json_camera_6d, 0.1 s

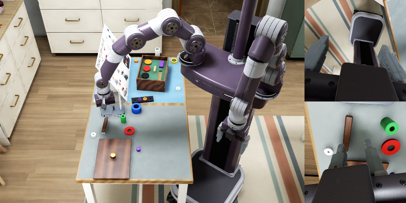R -238 55 1743, 2 71 71, 96 -21 19, 36. L 319 172 1346, 1 71 71, -80 -42 43, 94. Base. Camera 2190, 0 -71 -70
{"right": {"position": [-0.238, 0.055, 1.743], "rotation": [-0.281, -0.674, 0.683, 0.959, -0.210, 0.188], "gripper": 0.036}, "left": {"position": [0.319, 0.172, 1.346], "rotation": [-0.601, 0.569, -0.562, -0.799, -0.421, 0.429], "gripper": 0.094}, "base": [0.000, 0.000, 0.000]}

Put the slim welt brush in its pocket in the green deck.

{"right": {"position": [-0.254, 0.082, 1.749], "rotation": [-0.050, -0.704, 0.708, 0.999, -0.042, 0.028], "gripper": 0.036}, "left": {"position": [0.319, 0.173, 1.347], "rotation": [-0.601, 0.568, -0.562, -0.799, -0.421, 0.430], "gripper": 0.094}, "base": [0.000, 0.000, 0.000]}
